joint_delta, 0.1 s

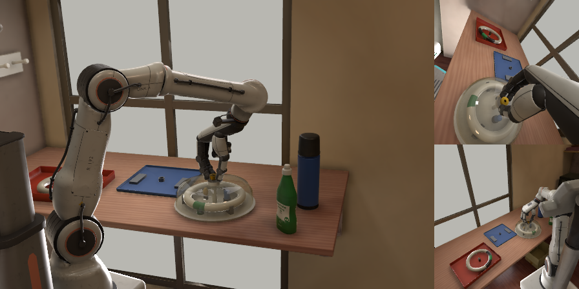R joints 34 11 95 3 104 -142, 508 -153 871, -2 1 -100, 36 93 0, 18, tips 21 46 176, 34 84 178, 9 86 178, -14 57 93, -30 55 84. Torso joints 278. Base. Camera -749 -806 1433, 85 43 -31, 44 -90 -3

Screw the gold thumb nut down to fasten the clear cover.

R514411606612308735484t502508498i499497498m500496499r500500497l501500497 B500500500
